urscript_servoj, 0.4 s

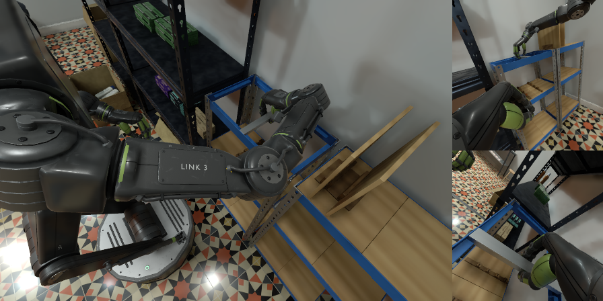R joints 65 29 -63 54 107 -70 -79, 591 -142 299, 10 15 -98, 2 99 15, 19, tips 13 21 125, 23 54 126, 7 55 125, -10 43 56, -22 42 51. L joints -44 39 -26 135 9 -16 28, 194 62 224, 12 -57 -81, -89 30 -34, 0, tips 14 -42 123, 22 -51 126, 4 -49 125, -12 -51 122, -28 -53 110. Torso joints 465. Base. Camera 139 -453 828, 37 42 -83, 80 -60 5
servoj([1.1353, 0.5068, -1.0955, 0.9396, 1.8726, -1.2165, -1.3827]) # right
rq_move(205) # right
set_thumb([0.013, 0.021, 0.125]) # right
set_index([0.023, 0.054, 0.126]) # right
set_middle([0.007, 0.055, 0.125]) # right
set_ring([-0.010, 0.043, 0.056]) # right
set_little([-0.022, 0.042, 0.051]) # right
servoj([-0.7702, 0.6768, -0.4488, 2.3613, 0.1593, -0.2791, 0.4917]) # left
rq_move(255) # left
set_thumb([0.014, -0.042, 0.123]) # left
set_index([0.022, -0.051, 0.126]) # left
set_middle([0.004, -0.049, 0.125]) # left
set_ring([-0.012, -0.051, 0.122]) # left
set_little([-0.028, -0.053, 0.110]) # left
set_torso([0.465])
set_base([0.000, 0.000, 0.0000])

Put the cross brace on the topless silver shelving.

servoj([1.1193, 0.4996, -1.0909, 0.9156, 1.8709, -1.2131, -1.4082]) # right
rq_move(244) # right
set_thumb([0.018, 0.044, 0.119]) # right
set_index([0.021, 0.042, 0.121]) # right
set_middle([0.006, 0.047, 0.122]) # right
servoj([-0.7707, 0.6769, -0.4488, 2.3612, 0.1592, -0.2783, 0.4916]) # left
set_thumb([0.014, -0.044, 0.122]) # left
set_index([0.022, -0.049, 0.125]) # left
